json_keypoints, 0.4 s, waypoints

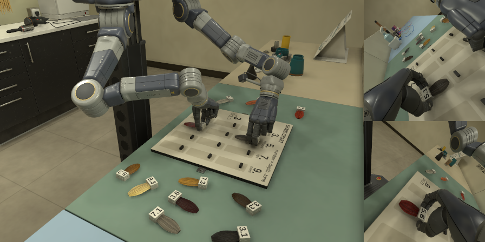R 390 -137 31, -2 3 -100, -11 99 3, 33, tips 15 23 124, 24 71 125, 6 71 125, -10 42 56, -22 42 51. L 587 -115 31, 3 1 -100, -9 100 1, 33, tips 15 -22 124, 23 -70 125, 6 -69 126, -10 -43 56, -22 -41 51. Base. Camera 852 -889 524, -52 71 -48, 81 58 -2
{"right": {"points": [391.7, -140.5, 150.6, 392.4, -163.5, 29.8, 386.7, -110.4, 31.5], "thumb": [14.9, 22.8, 124.2], "index": [23.7, 71.5, 125.0], "middle": [6.4, 71.1, 125.3], "ring": [-10.2, 41.6, 56.2], "little": [-21.9, 41.7, 50.6]}, "left": {"points": [583.2, -116.2, 150.9, 584.4, -88.8, 31.1, 589.3, -141.6, 30.8], "thumb": [15.3, -21.6, 124.3], "index": [23.5, -69.8, 125.4], "middle": [6.0, -69.4, 125.8], "ring": [-10.0, -43.2, 55.6], "little": [-21.8, -41.4, 50.7]}, "base": [0.0, 0.0, 0.000]}

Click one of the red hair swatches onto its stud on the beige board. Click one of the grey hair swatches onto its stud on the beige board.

{"right": {"points": [390.5, -144.7, 172.2, 392.4, -172.7, 51.8, 386.1, -113.6, 52.6], "thumb": [15.0, 20.3, 124.2], "index": [23.7, 73.0, 125.0], "middle": [6.4, 73.7, 125.4], "ring": [-10.2, 40.3, 61.9], "little": [-21.5, 39.6, 54.2]}, "left": {"points": [584.5, -109.1, 172.2, 582.8, -79.0, 52.3, 589.0, -137.9, 52.1], "thumb": [15.3, -19.7, 124.3], "index": [23.4, -72.9, 125.4], "middle": [6.0, -74.8, 125.8], "ring": [-9.9, -41.1, 63.0], "little": [-21.4, -39.7, 57.2]}}
